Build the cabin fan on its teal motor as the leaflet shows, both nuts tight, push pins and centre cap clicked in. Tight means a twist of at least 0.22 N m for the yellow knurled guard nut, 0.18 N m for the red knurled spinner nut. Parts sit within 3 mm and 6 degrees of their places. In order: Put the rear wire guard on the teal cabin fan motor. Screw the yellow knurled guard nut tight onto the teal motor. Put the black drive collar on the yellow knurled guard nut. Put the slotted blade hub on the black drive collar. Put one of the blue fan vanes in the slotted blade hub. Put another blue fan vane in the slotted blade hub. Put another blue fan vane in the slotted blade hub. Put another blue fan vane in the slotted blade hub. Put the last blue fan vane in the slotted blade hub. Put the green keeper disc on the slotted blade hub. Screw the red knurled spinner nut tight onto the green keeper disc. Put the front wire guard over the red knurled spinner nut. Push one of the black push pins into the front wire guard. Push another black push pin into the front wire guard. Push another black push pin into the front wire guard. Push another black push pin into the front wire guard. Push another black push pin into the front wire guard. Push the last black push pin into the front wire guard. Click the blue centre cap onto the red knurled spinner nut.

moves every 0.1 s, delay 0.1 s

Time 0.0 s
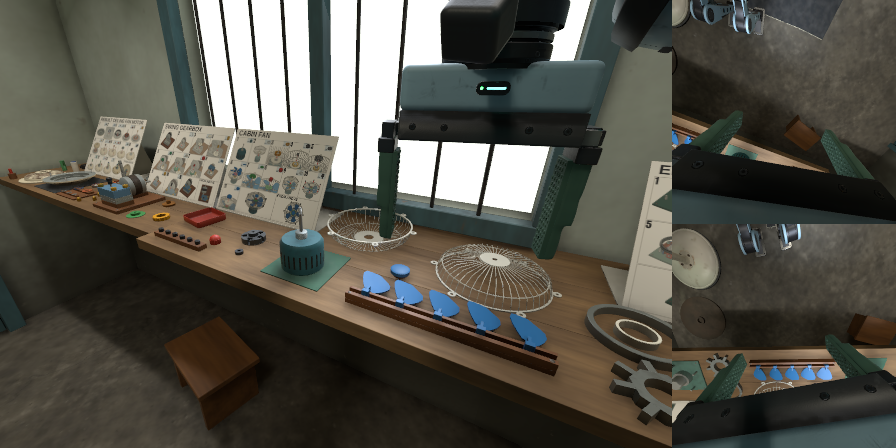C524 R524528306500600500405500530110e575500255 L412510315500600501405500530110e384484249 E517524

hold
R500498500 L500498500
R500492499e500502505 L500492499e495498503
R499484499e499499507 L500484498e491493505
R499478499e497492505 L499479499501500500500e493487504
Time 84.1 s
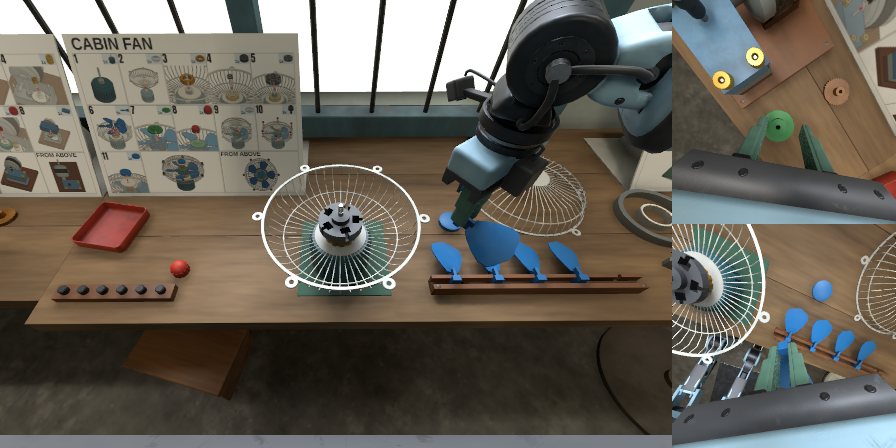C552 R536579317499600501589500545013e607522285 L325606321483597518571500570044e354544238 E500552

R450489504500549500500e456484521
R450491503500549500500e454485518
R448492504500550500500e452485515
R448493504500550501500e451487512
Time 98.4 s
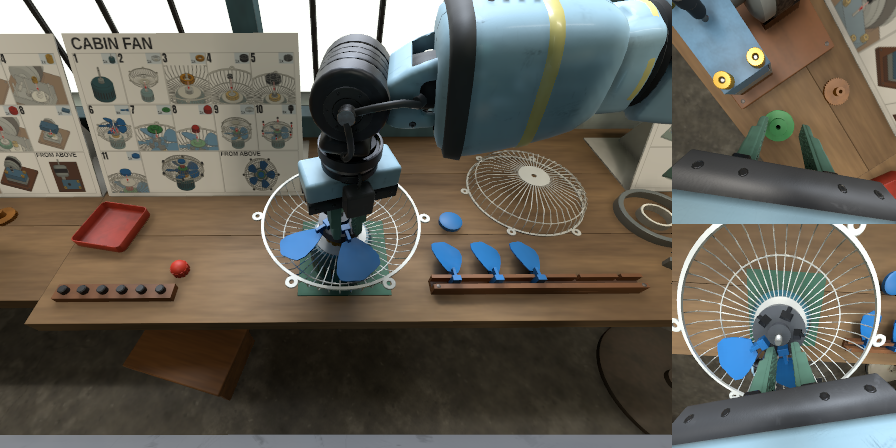C552 R501589317500600501596500530021e575521298 L325606321483597518571500570044e354544238 E500552

R500483500
R502479500500498500500
R505480499500496500500
R511483499500489500500
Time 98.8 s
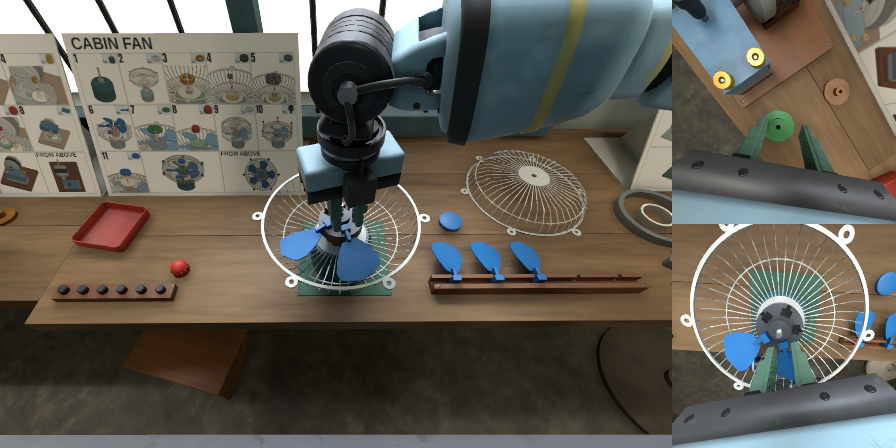C552 R502582317499600502595500532021e577517296 L325606321483597518571500570044e354544238 E500552

R520488499499480500500
R531496498500469501500e531502492
R539503498500461501500e537507490
R544507498500456500500e543513487
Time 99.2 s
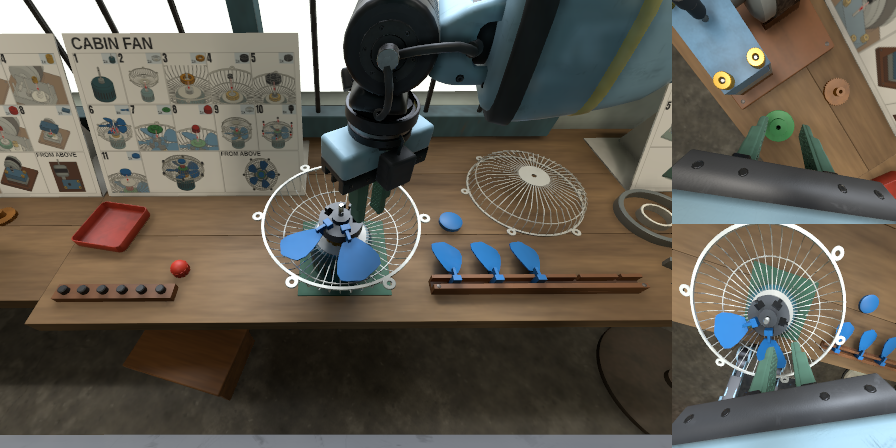C552 R510578316498600501582501558021e585517294 L325606321483597518571500570044e354544238 E500552

R546509497500453500500e543514484
R547510497500452500500e542514481
R547511497500452500500e539513479
R545513497500453501500
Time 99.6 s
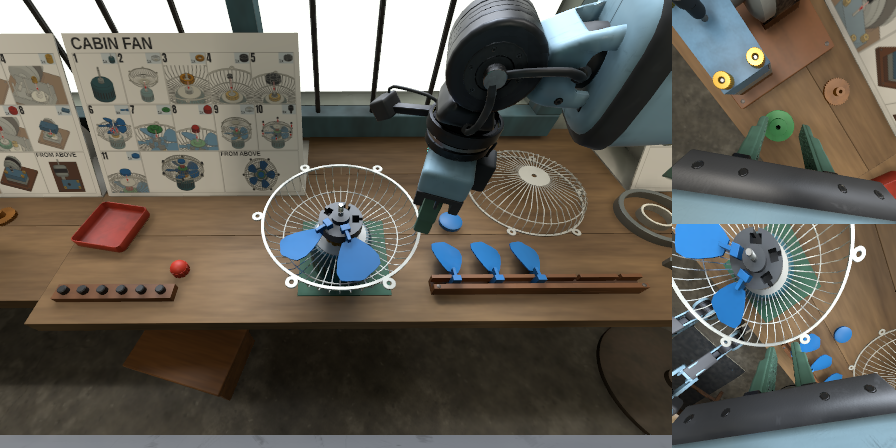C552 R530581315497600500525500597021e604523287 L325606321483597518571500570044e354544238 E500552

R545515497499454501500
R545518497499455500500
R544518497500455500500
R543518497500455500500e524510475
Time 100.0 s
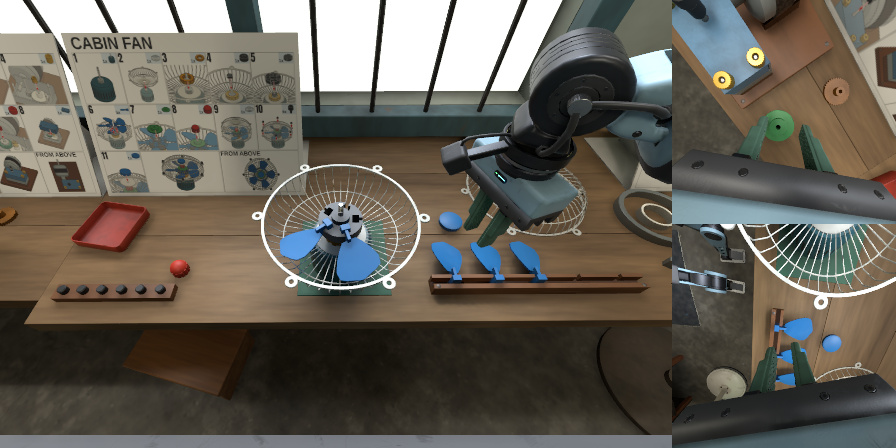C552 R550588314497600498457500590021e619530277 L325606321483597518571500570044e354544238 E500552

R543517497499457500500e523508474
R543517498500457500500e520509475
R543518497500456501500e518510474 Le500499499
R537514498500462501500
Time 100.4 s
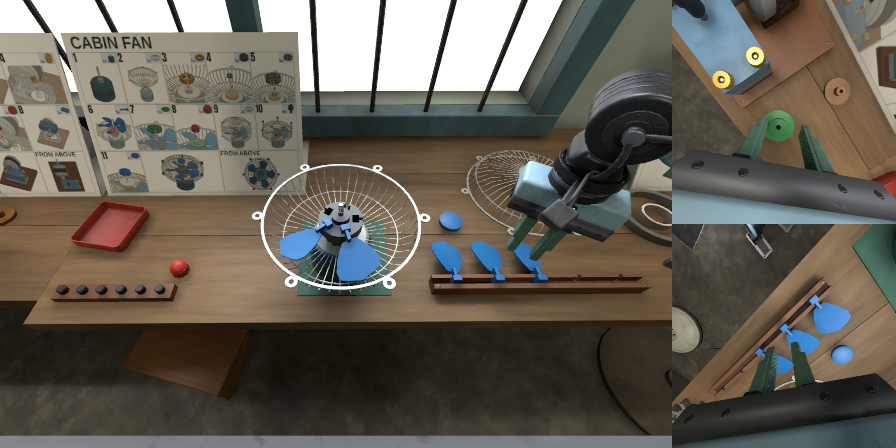C552 R572596312499600496407500536021e632535262 L325605321483597517571500570044e354543237 E500552

R527511499500473500500
R515508499499484499500
R506502500
hold
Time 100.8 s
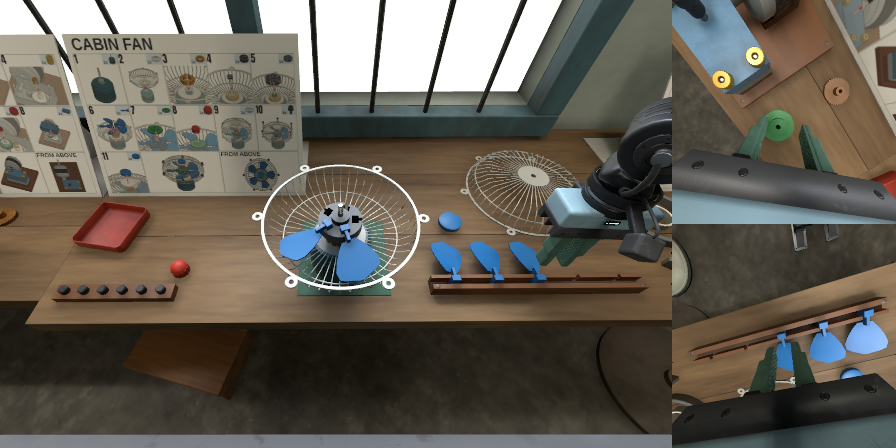C552 R582602312500600495400500501021e634538258 L325606321483597518571500570044e354544238 E500552

R500500500500500500500
hold
R499500500
hold
hold
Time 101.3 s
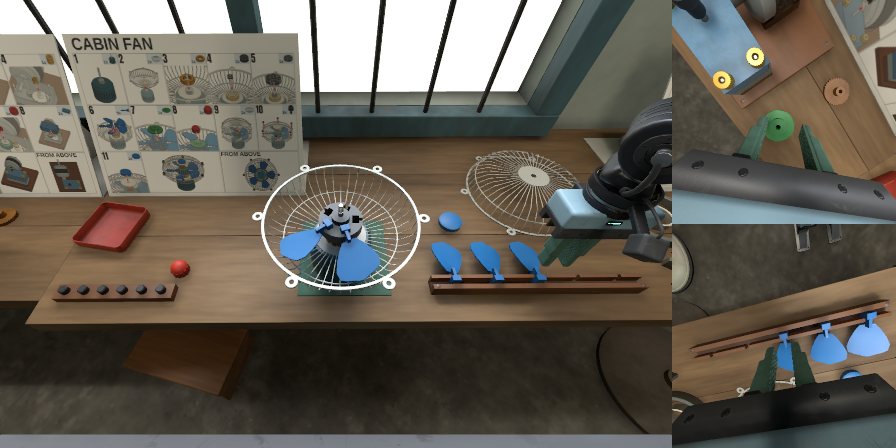C552 R582602312500600495400500501021e634538258 L325606321483597518571500570044e354544238 E500552

R500502499500500500505
R500509498500499500500
R500517497
R500519498500499500500
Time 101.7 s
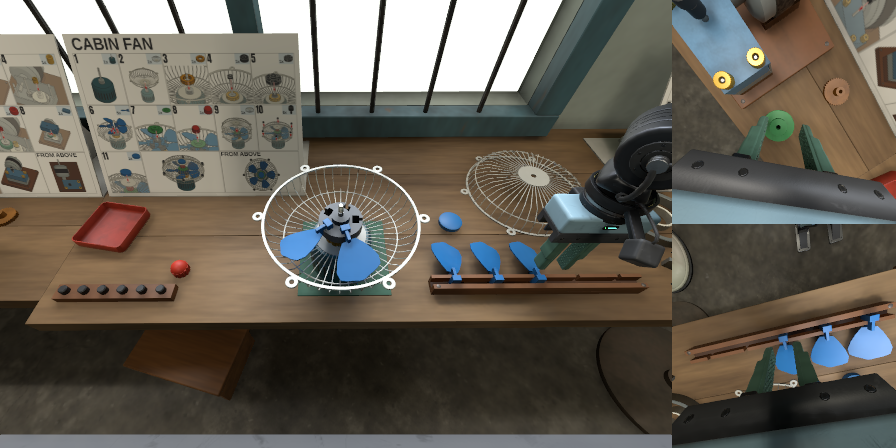C552 R582606312500600495400500500026e634539258 L325606321483597518571500570044e354544238 E500552

R499517499501499500500
R500515499
R500513499
hold
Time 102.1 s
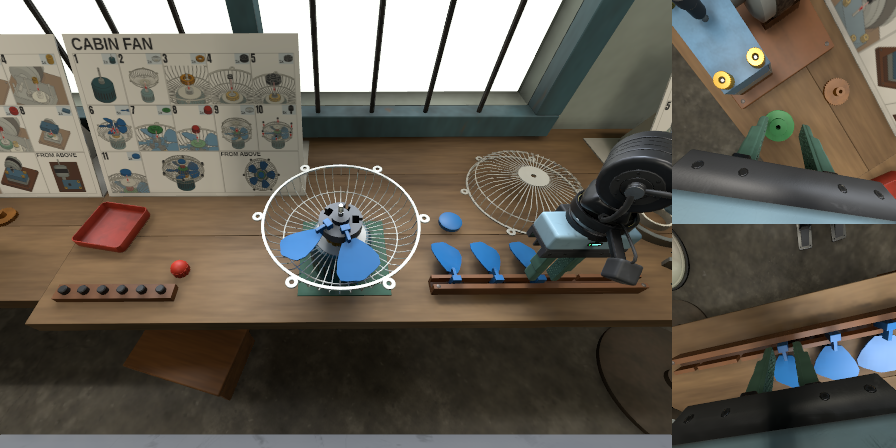C552 R582612311500600496400500499026e634541258 L325606321483597518571500570044e354544238 E500552

R500502500
R500500500
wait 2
R500500500500500500474
hold
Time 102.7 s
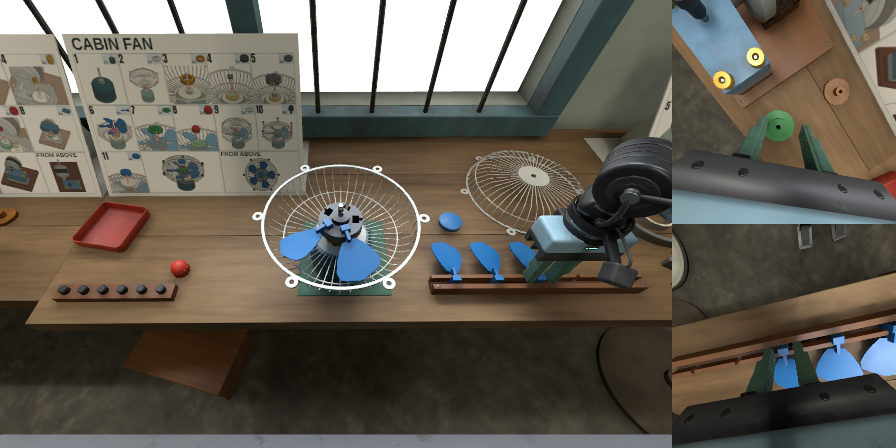C552 R582613311500600496400500499025e634542258 L325606321483597518571500570044e354544238 E500552

hold
hold
hold
hold
R500492500
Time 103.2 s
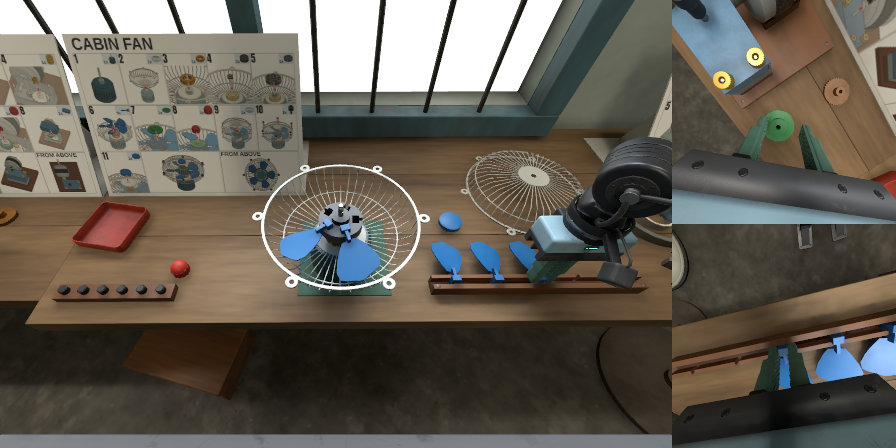C552 R582613311500600496400500499013e634542258 L325606321483597518571500570044e354544238 E500552

R499483500
R498479500500501500500e500490500
R495478501500503500500
R486475503500508500500
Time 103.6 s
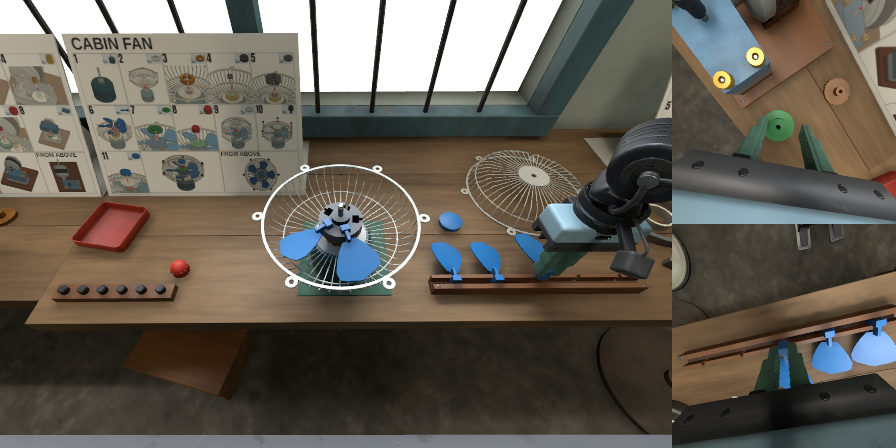C552 R582605311500600496400500500013e634539258 L325606321483597518571500570044e354544238 E500552

R475472504500514500500
R463474506500522499500
R453476508500528499500
R448476509501531500500e471484535
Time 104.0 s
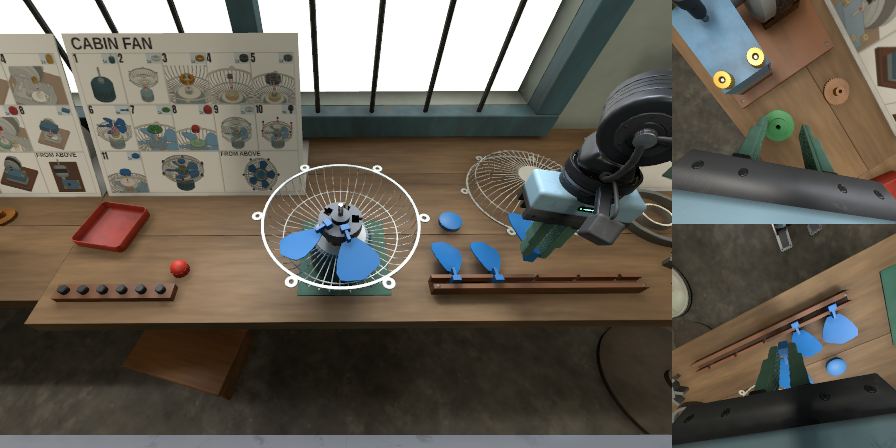C552 R566593314500600497405501532013e627534268 L325606321483597518571500570044e354544238 E500552

R447476509501532500500e468483534
R447477509501532500500e464483532
R447478509501532500500e462483530 Le500500499
R447479509501533500500e458483528
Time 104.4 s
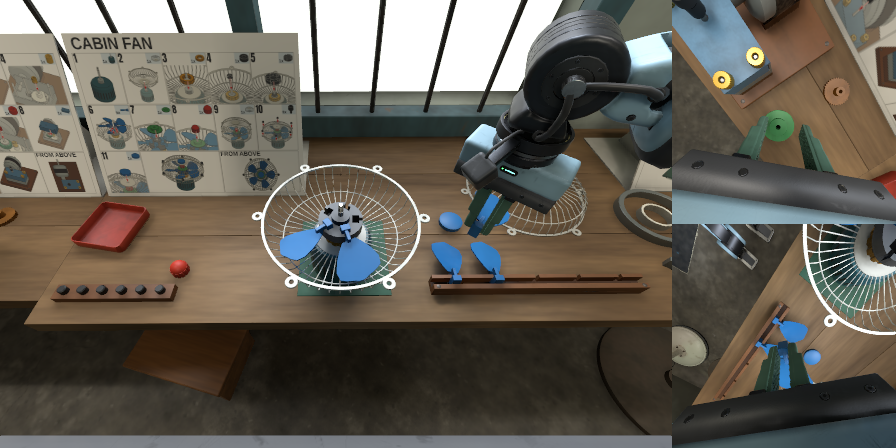C552 R545583317499600498427501569013e616528279 L325606321483597517571500570044e354544238 E500552

R446481509501533500500
R446486509501533499500
R447487509501532499500
R454493507501528500500
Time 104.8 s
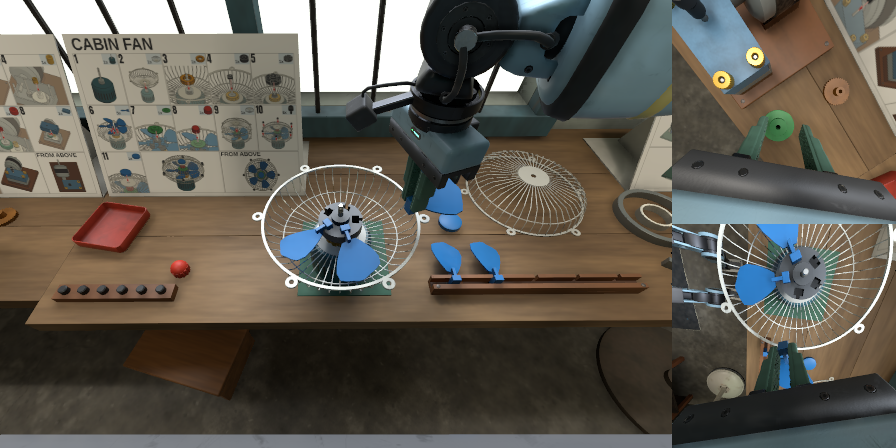C552 R518576321500600499475501597013e591520293 L325606321483597518571500570044e354544238 E500552

R464500505501522500500e466493509
R477509504500515500500
R486514503500509500500
R493518502500504500500
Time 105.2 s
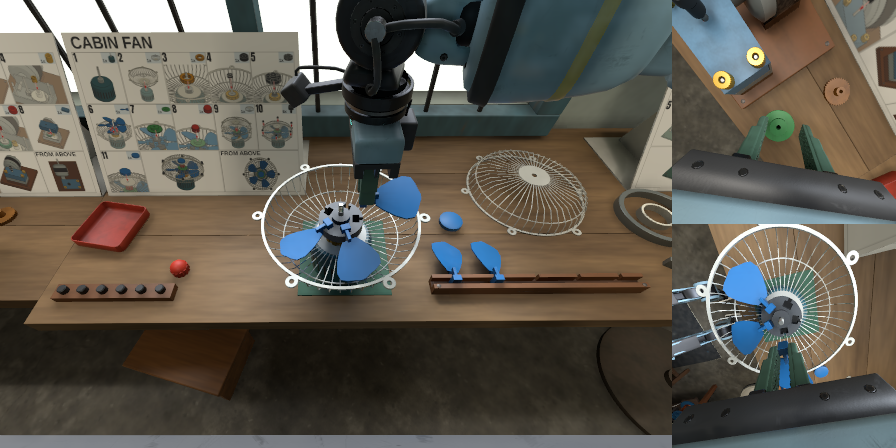C552 R507578323500600499500501600013e579519296 L325606321483597518571500570044e354544238 E500552

R497519500501502500500
R499512500
R500503500500500500500
hold
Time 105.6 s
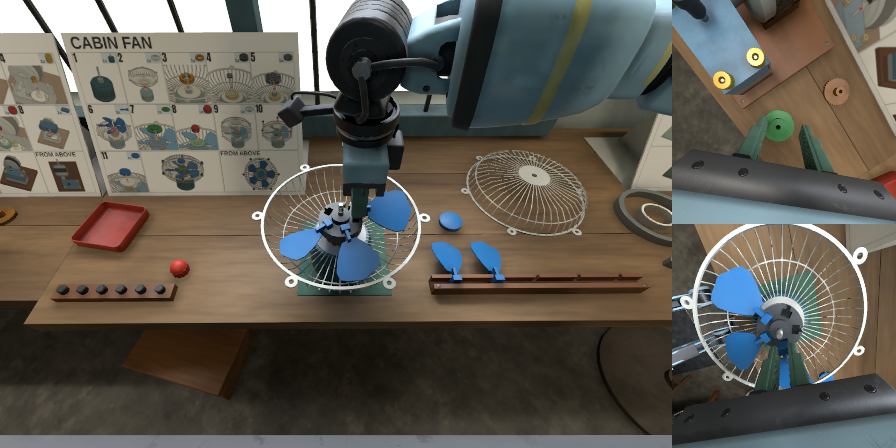C552 R506583323500600500501500600013e578522297 L325606321483597518571500570044e354544238 E500552

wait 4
R501501500
R501504500500501501500
R501505500
R500505500501501501500
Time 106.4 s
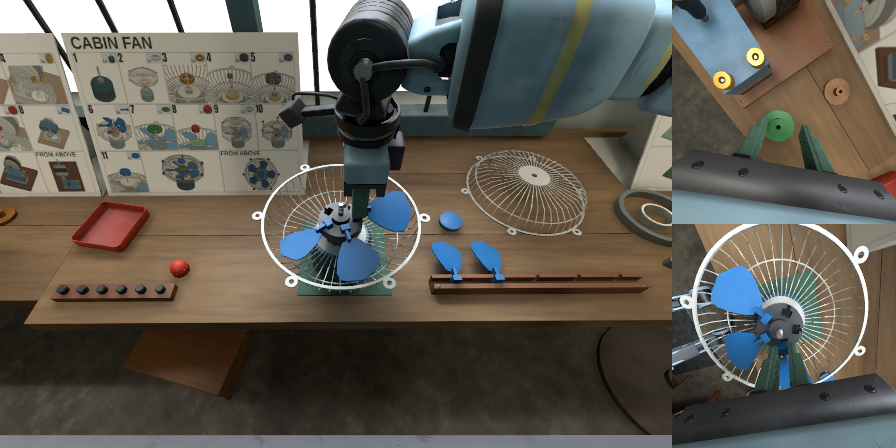C552 R506584323500600500502500600013e579522297 L325606321483597518571500570044e354544238 E500552

R500505500
R500506500
R500506500
R500505500
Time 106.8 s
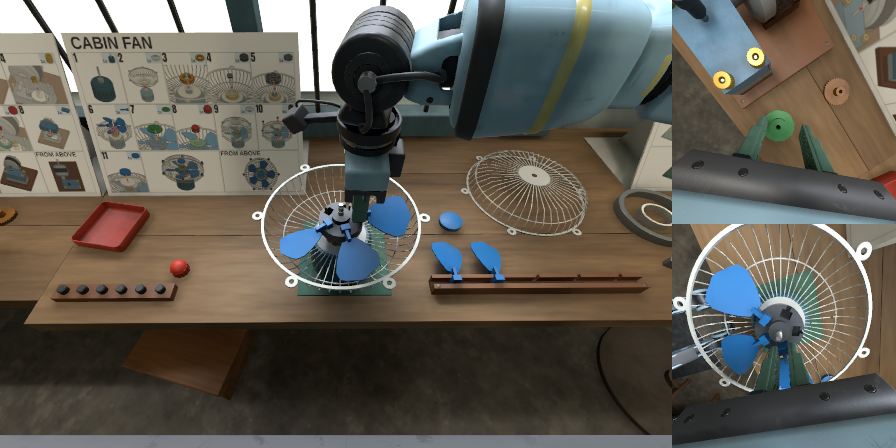C552 R506586323499600501503499600013e580524297 L325606321483597518571500570044e354544238 E500552

R500505500
R500505499
R500504499
R500502500
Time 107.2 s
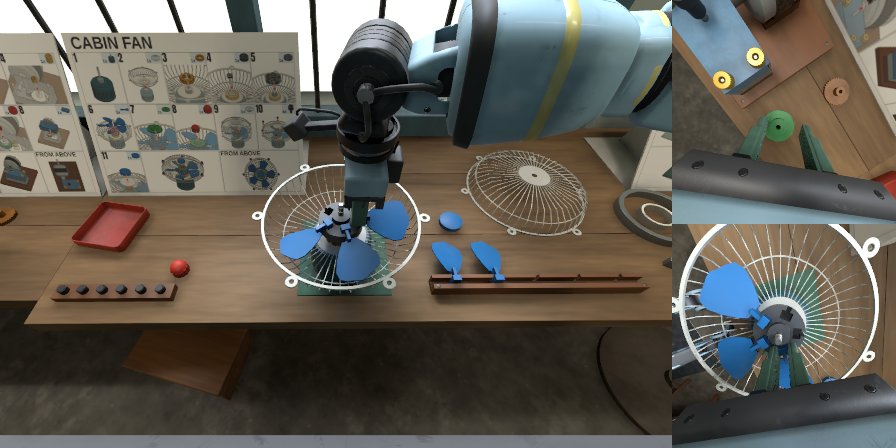C552 R506588323499600501503499600013e579525298 L325606321483597518571500570044e354544238 E500552

hold
hold
R500502500499500500510
R500502500499500500508
hold
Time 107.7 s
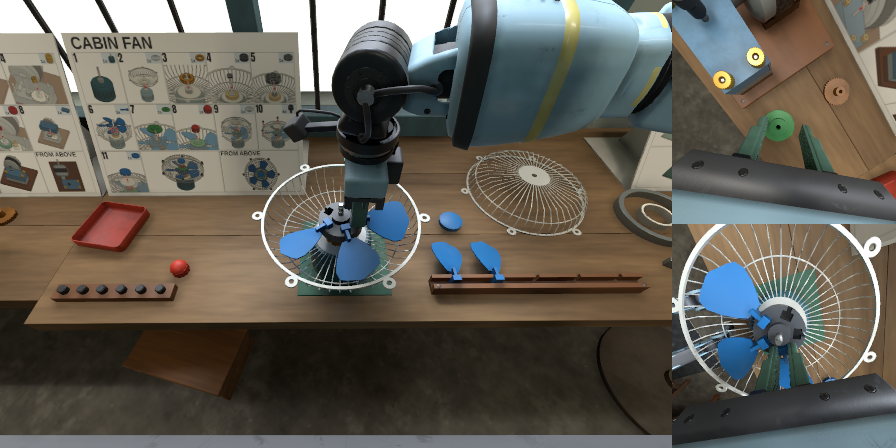C552 R506589323499600500503500600018e579525298 L325606321483597518571500570044e354544238 E500552

R500500500
hold
hold
R500492500
R501483500
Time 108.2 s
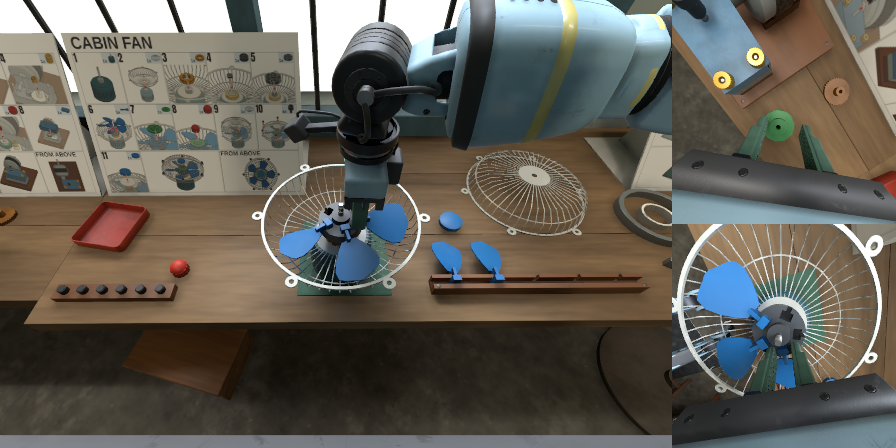C552 R506589323499600500503500600021e579525298 L325606321483597518571500570044e354544238 E500552

R503478500501499500500
R506478499500496500500
R515483497500488500500
R526490495500480500500e524496492
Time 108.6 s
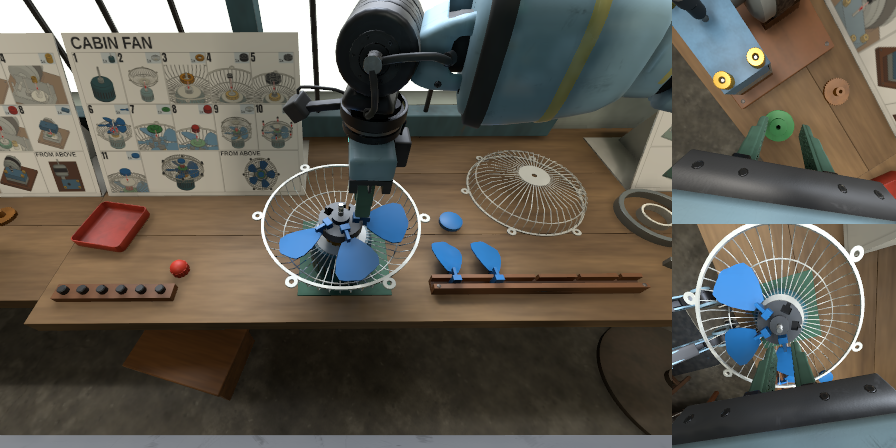C552 R507581322499600500500500600021e581521297 L325606321483597518571500570044e354544238 E500552

R539500492499470501500e537503488
R550508490499461501500e547509483
R557512489499456501500
R558515489499455500500
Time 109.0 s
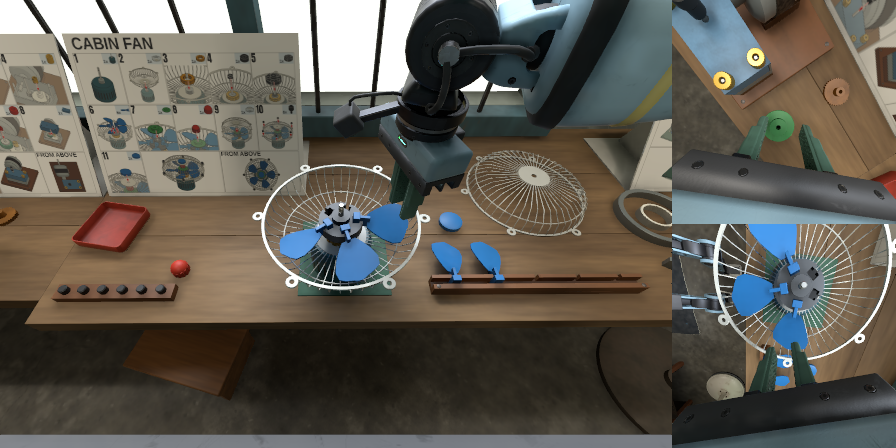C552 R524580319498600499457499590021e597523291 L325606321483597518571499570044e354544238 E500552

R555521489499456500500
R552527489499458500500
R550532490499461500500e533516472
R545534491499464500500
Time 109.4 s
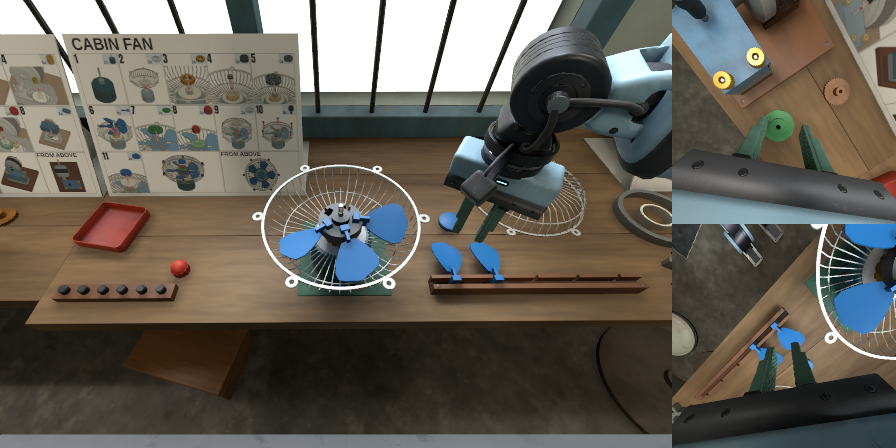C552 R551591314498600497407500538021e621533276 L325606321483597518571500570044e354544238 E500552

R535527493499472500500
R524518495499481500500
R512509498500490499500
hold
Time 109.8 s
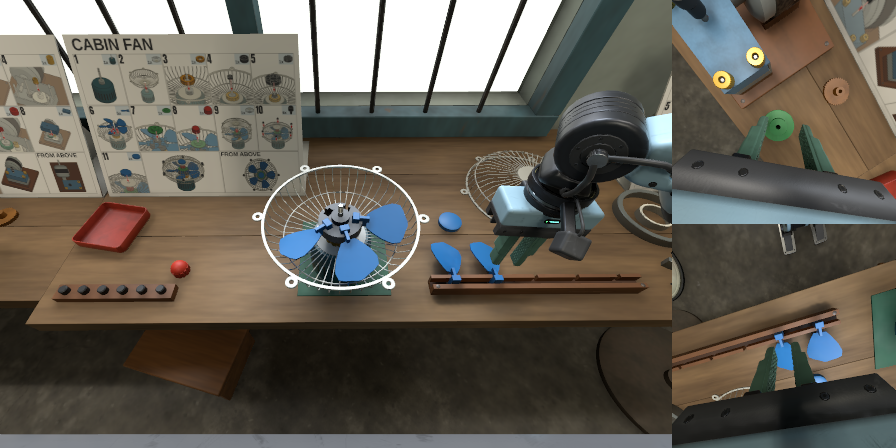C552 R565602312500600495400500501021e627537269 L325607321483597518571500570044e354544238 E500552

hold
hold
R500500500
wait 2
R500509499500500500505
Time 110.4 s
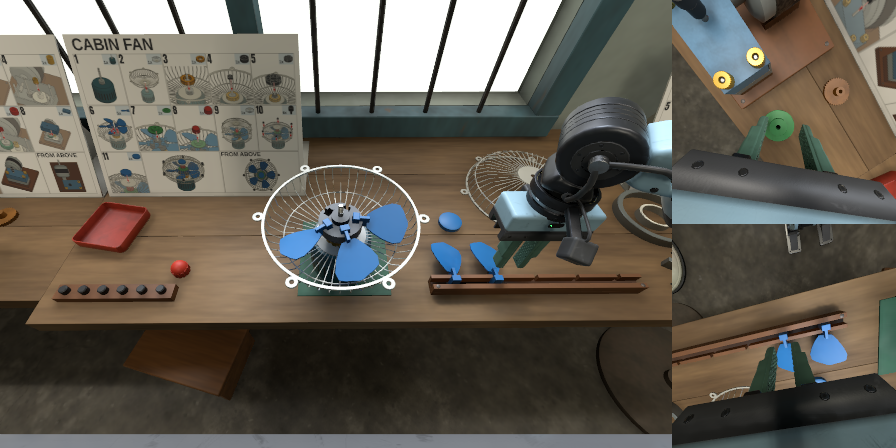C552 R565602312500600496400500500021e627537269 L325607321483597518571500570044e354544238 E500552

R500518498500499500500
R500520498
R500516499
R500515500
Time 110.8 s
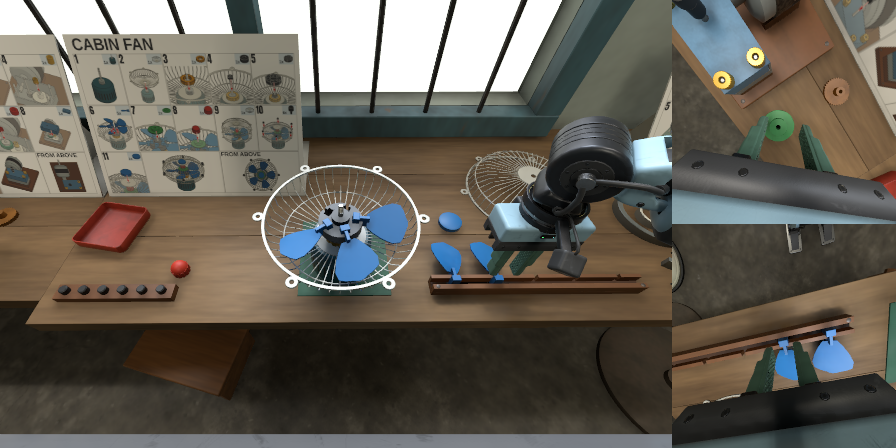C552 R565609311500600496400500499026e627541269 L325607321483597518571500570044e354544238 E500552

R500513500
R501508499
hold
hold
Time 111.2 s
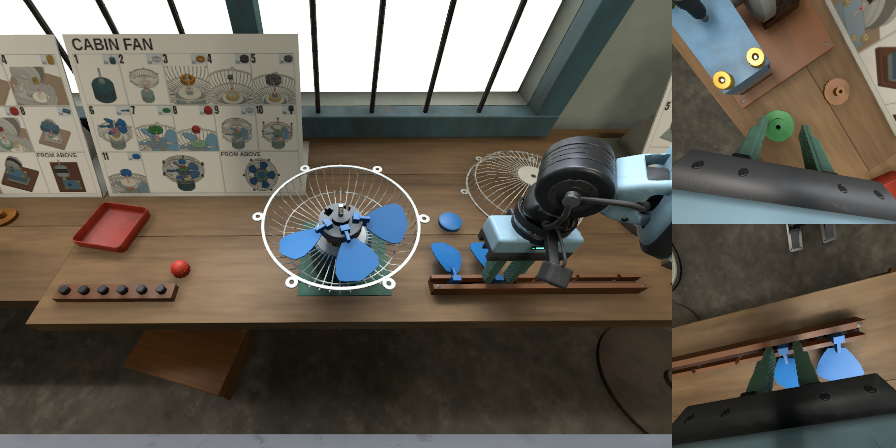C552 R565613311500600496400500499026e627542269 L325607321483597518571500570044e354544238 E500552

hold
hold
R500500500500500500474
hold
hold
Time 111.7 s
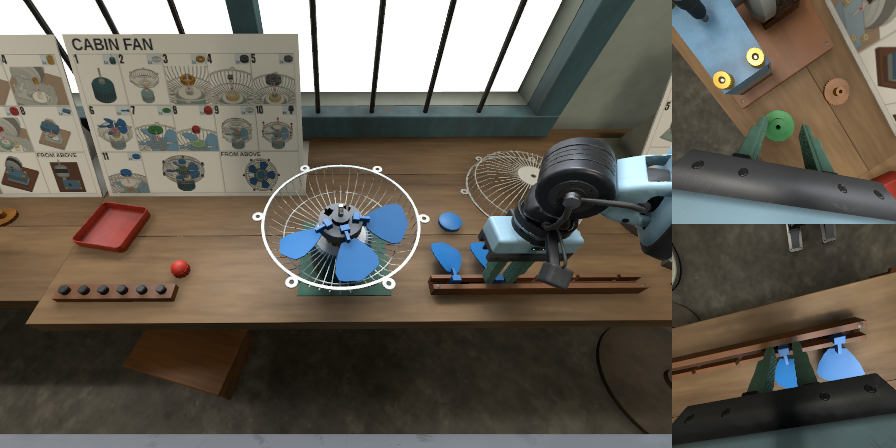C552 R565613311500600496400500499013e627542269 L325607321483597518571500570044e354544238 E500552

hold
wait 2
R499491500
R499482501
R498476501500499500500
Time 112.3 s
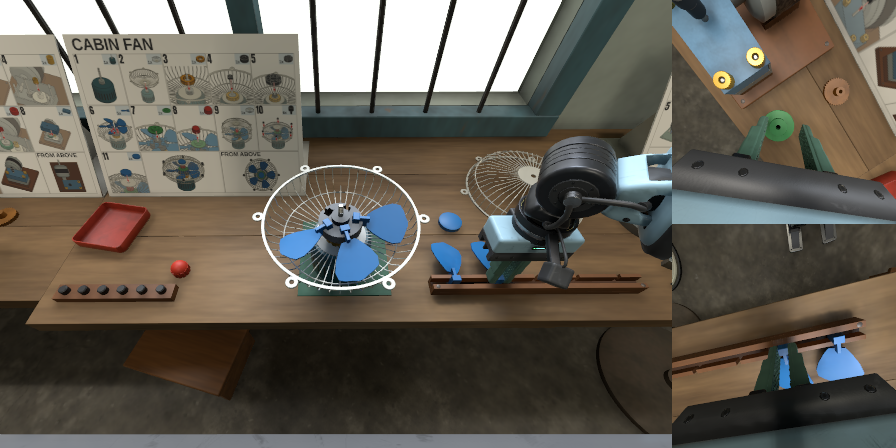C552 R565612311500600496400500499013e627542269 L325607321483597518571500570044e354544238 E500552

R495472501500498501500e499486501
R483466504500494500500
R470459507500489500500
R461457510500485500500
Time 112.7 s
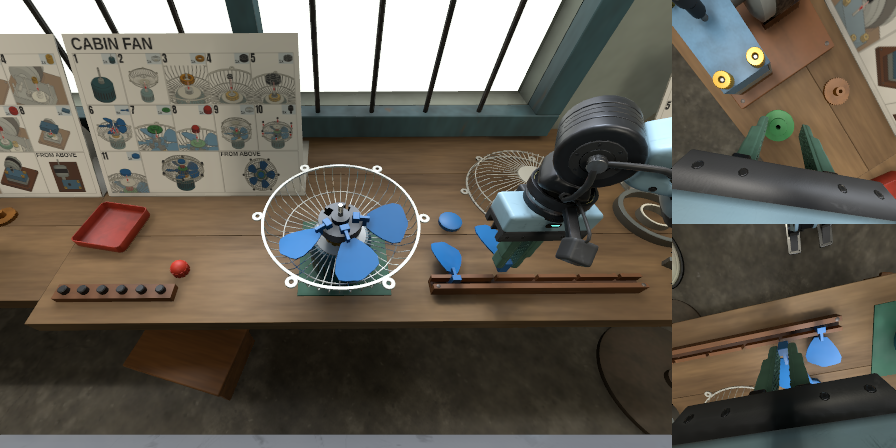C552 R561599312500600496400500495013e625536271 L325606321483597518571500570044e354544238 E500552

R456460511501483500500
R451466512501482500500e462480529
R447473512501481501500e456482529
R443480513501479501500e451486528
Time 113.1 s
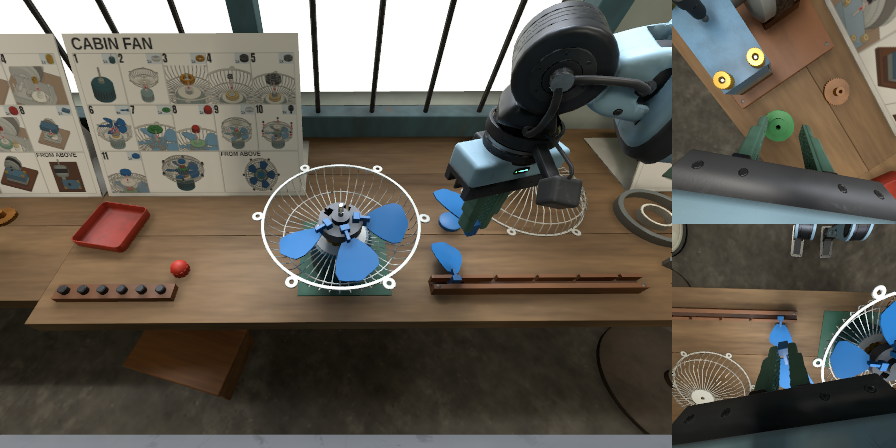C552 R539580317501600497406500467013e606525287 L325606321483597518571500570044e354544238 E500552

R442487514501478501500
R440492515501478501500
R440494514502478501500
R447497512502480501500
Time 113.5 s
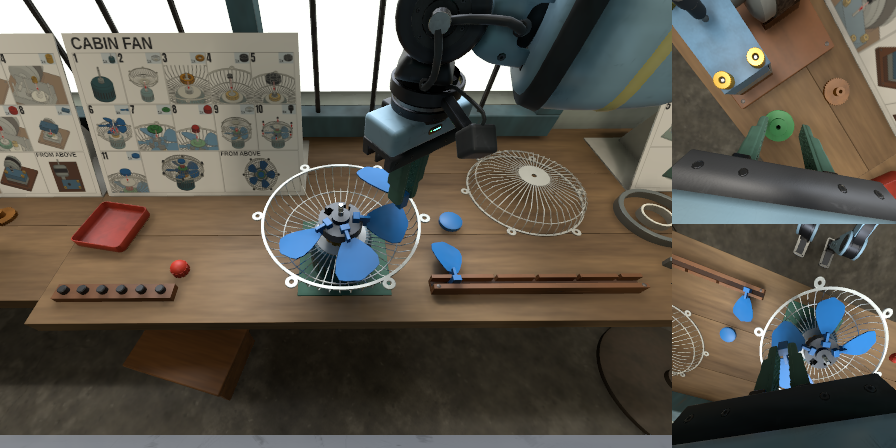C552 R513574323501600498422500437013e582523297 L325606321483597518571500570044e354544238 E500552

R456502510501484501500
R470510508501489501500
R482517506501493501500e483506503
R492521503
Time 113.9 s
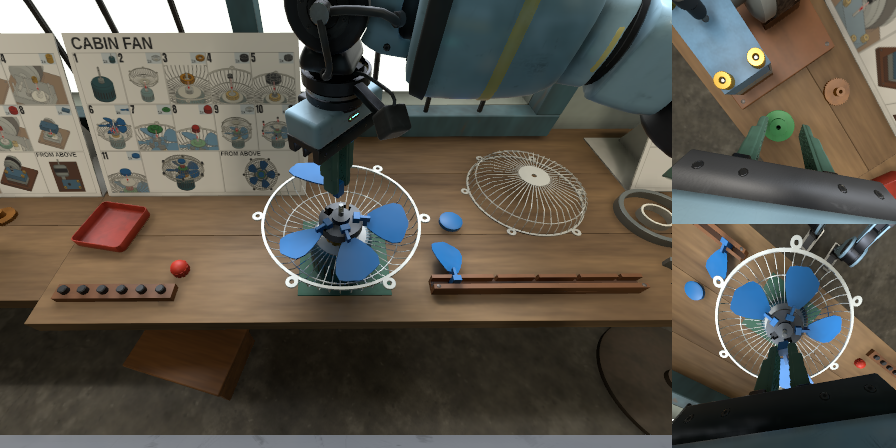C552 R497575326501600499437500422013e569525299 L325606321483597518571500570044e354544238 E500552

R497520501501499500500
R499513500
R500504500
hold
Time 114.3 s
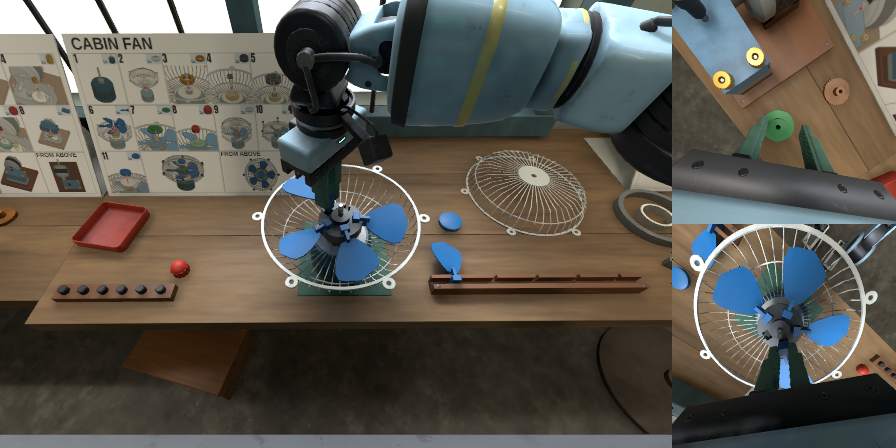C552 R494583327500600500440500420013e567528300 L325606321483597518571500570044e354544238 E500552

hold
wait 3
R500501500
R499503500500501500500
R499505501500502499500
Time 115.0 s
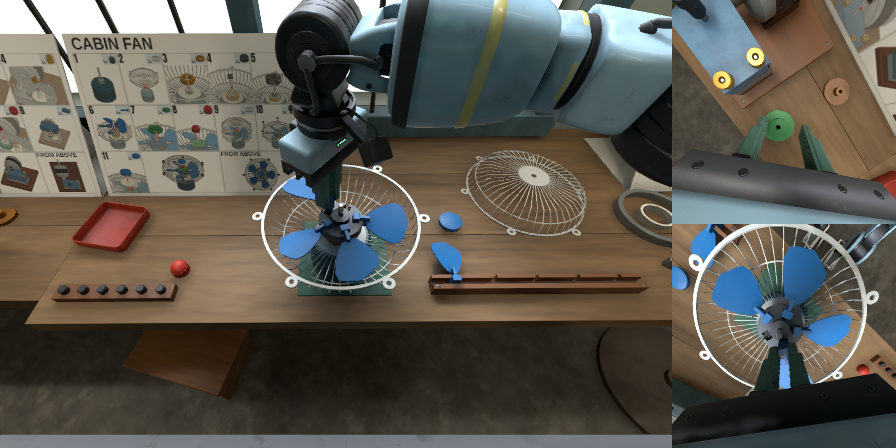C552 R494584327500600500439500421013e567529300 L325606321483597518571500570044e354544238 E500552

R500506501
R500506500
R500505500
R500505500
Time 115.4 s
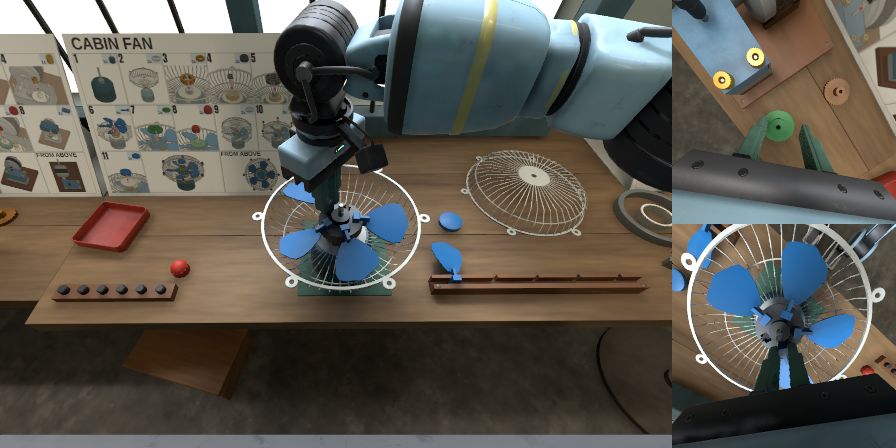C552 R494586327501600500438501422013e566530300 L325606321483597518571500570044e354544238 E500552

R500505500
R500506499
R500506500
R500504500
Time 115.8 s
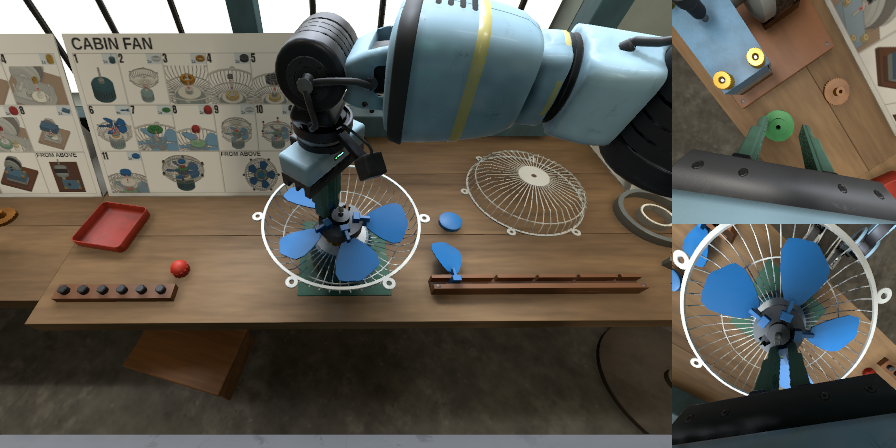C552 R494589327501600500438501422013e566531300 L325606321483597518571500570044e354544238 E500552

hold
hold
R500501500500500500510
R500501500500500500508
hold
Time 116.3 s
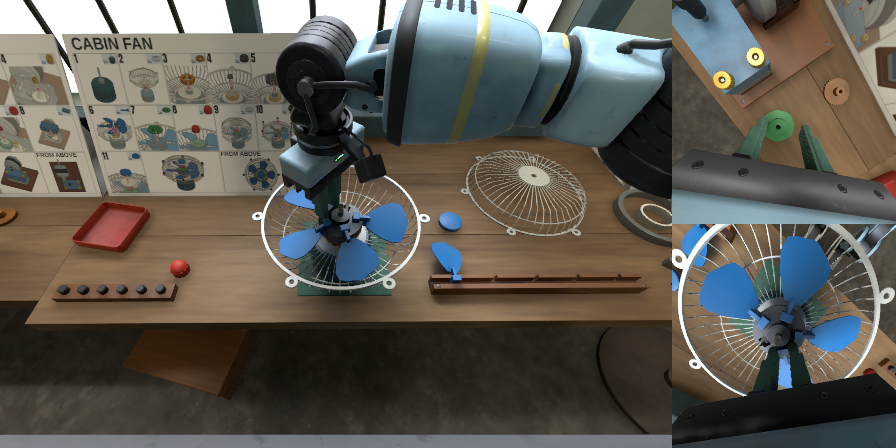C552 R494589327501600500438501422023e566531300 L325606321483597518571500570044e354544238 E500552

hold
hold
hold
R500492500
R500483500
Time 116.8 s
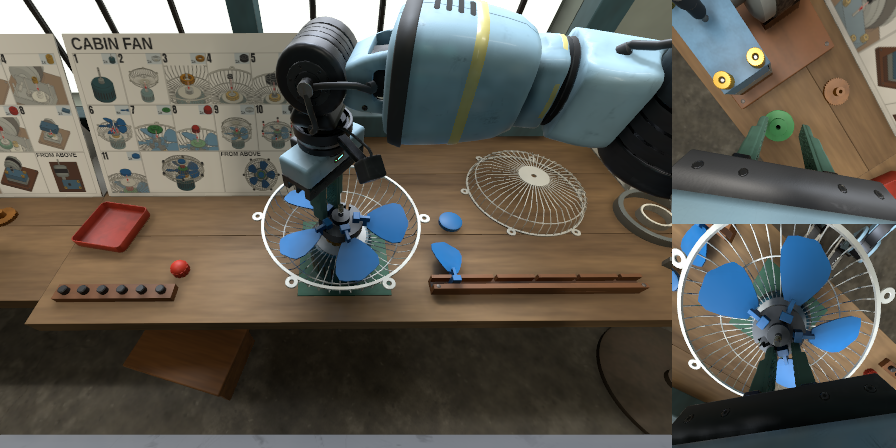C552 R494589327501600500438501422021e566531300 L325606321483597518571500570044e354544238 E500552

R502478499500501500500
R506478498500503500500
R516480495500508500500
R527485492500513500500
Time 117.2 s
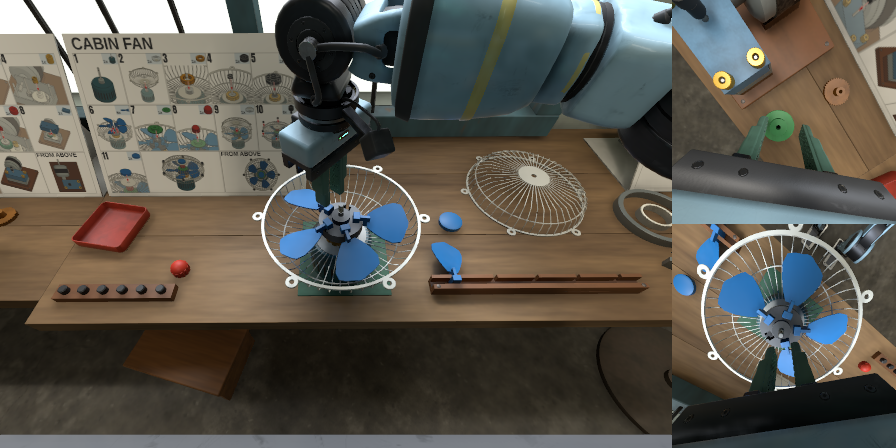C552 R496580326501600501435501424021e568527300 L325606321483597518571500570044e354544238 E500552

R540494488499519500500
R551502485498525499500e548496488
R556508484498528499500e554499483
R557511483498528500500e555503479
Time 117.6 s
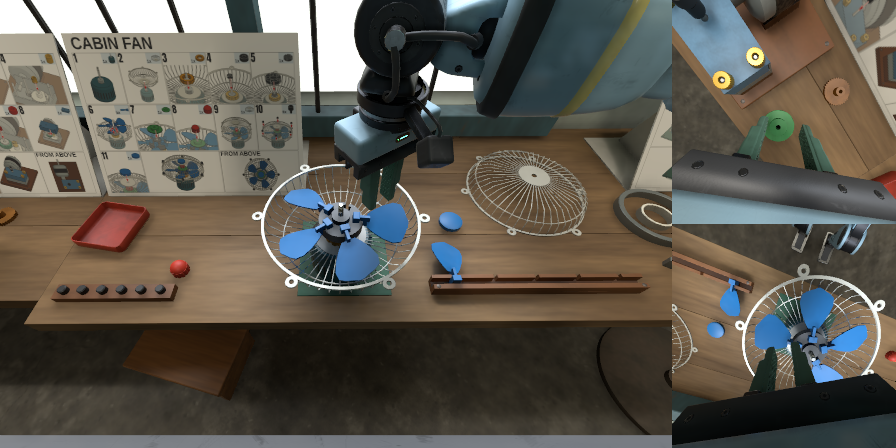C552 R515578321502600499414501448021e584524296 L325606321483597518571500570044e354544238 E500552

R555517483498527500500
R550526485498525500500
R541536488498520500500
R532542490499516499500
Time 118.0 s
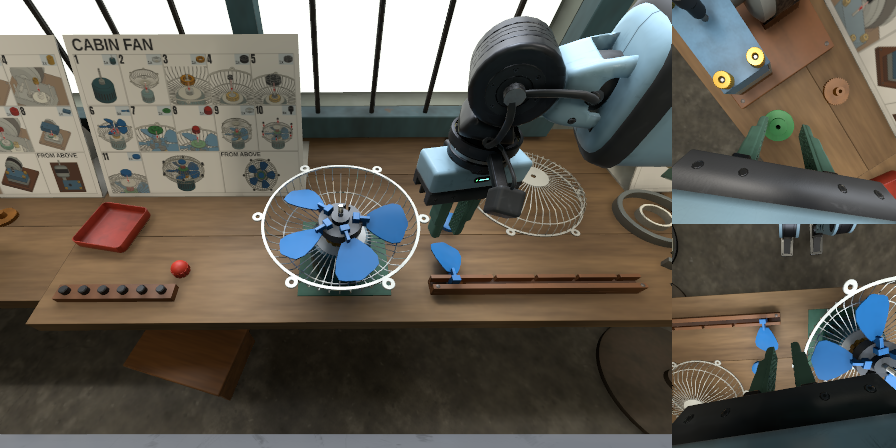C552 R540590314500600496401499489021e611531284 L325607321483597518571500570044e354544238 E500552

R522537493499511499500
R513526496500506500500
R507514498500503500500
hold
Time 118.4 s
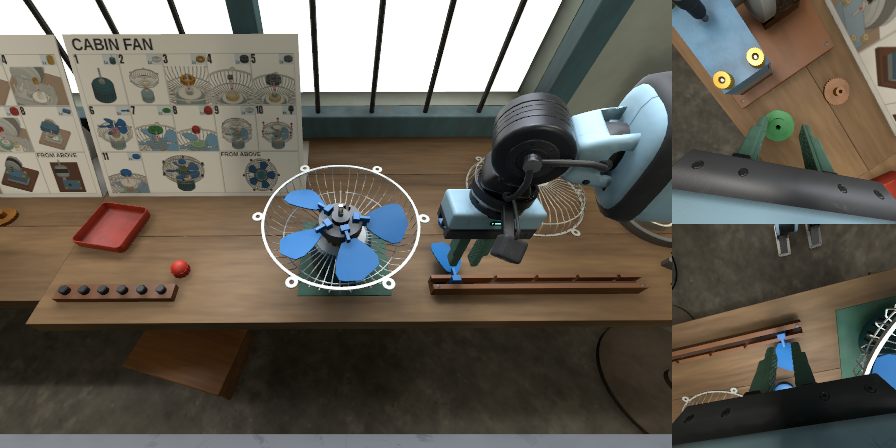C552 R547602312500600496400500500021e616537280 L325607321483597518571500570044e354544238 E500552

hold
hold
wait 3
R500509499500499500505e499501501
R500518498e499504501
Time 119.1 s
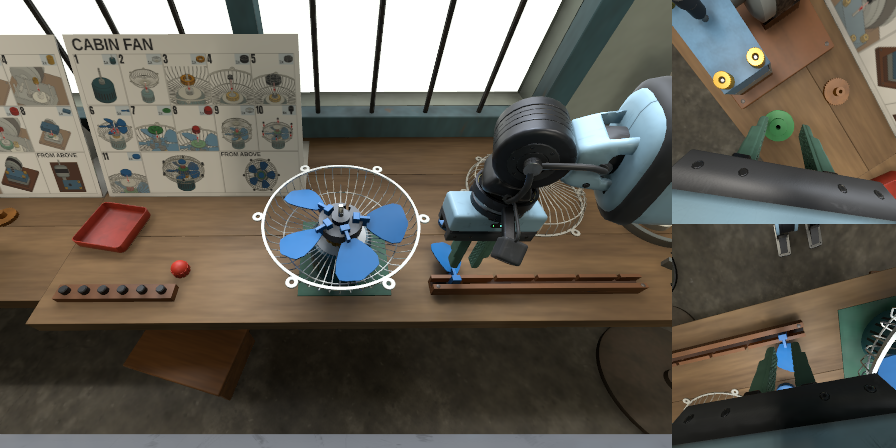C552 R547603311500600496400500500024e616537280 L325606321483597518571500570044e354544238 E500552

R501520498500499500500
R501517499500499500500
R500515499
R500512499
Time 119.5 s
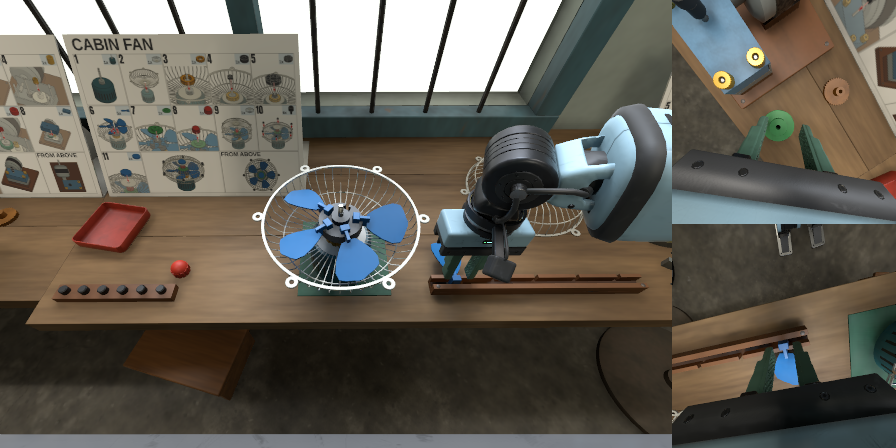C552 R547611311500600495400500499026e616540281 L325607321483597518571500570044e354544238 E500552

R500507499
hold
R500501500
hold
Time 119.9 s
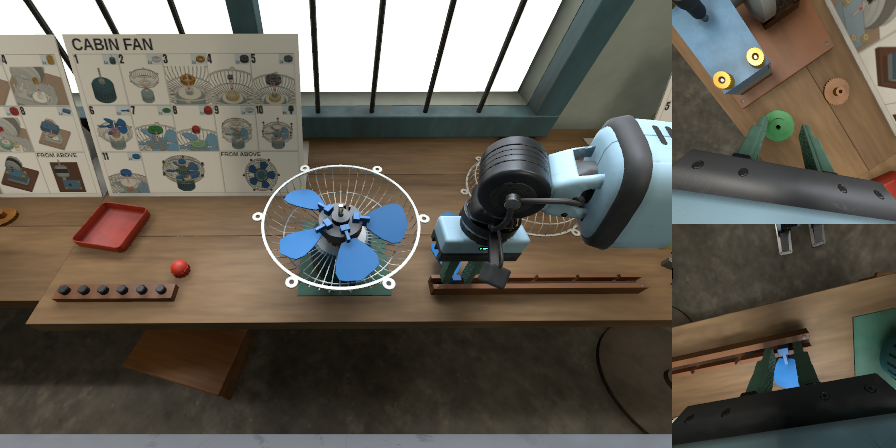C552 R547613311500600495400500499026e616541281 L325607321483597518571500570044e354544238 E500552

hold
hold
R500499500500500500474
hold
hold
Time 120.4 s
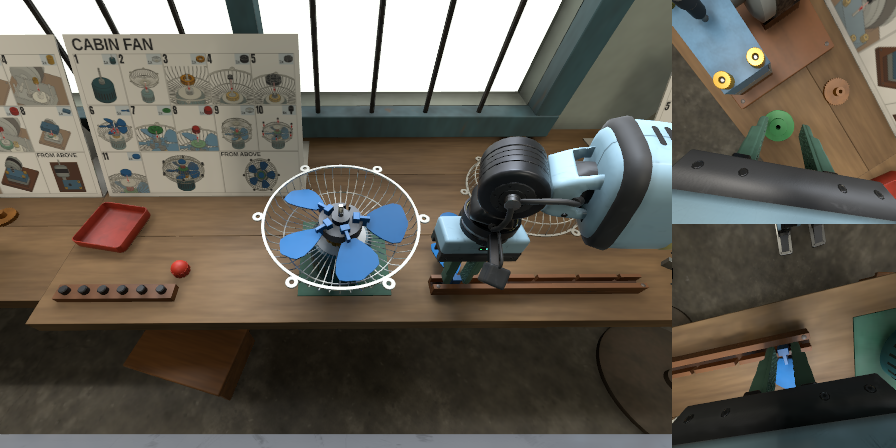C552 R547613311500600495400500499013e616541281 L325607321483597518571500570044e354544238 E500552

hold
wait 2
R500492500
R500483500
R499476501
